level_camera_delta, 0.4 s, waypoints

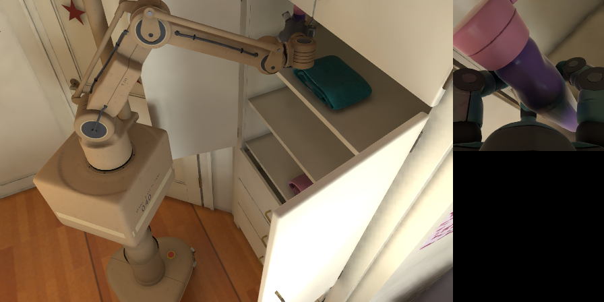R 219 616 1106, 1 19 98, 50 85 -17, 49, tips 0 -31 116, 39 22 119, -25 14 116. Camera 2171, 0 74 67, 100 1 0

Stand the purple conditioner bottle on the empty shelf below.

R416504468500500500486t501512494i467481479m517498490
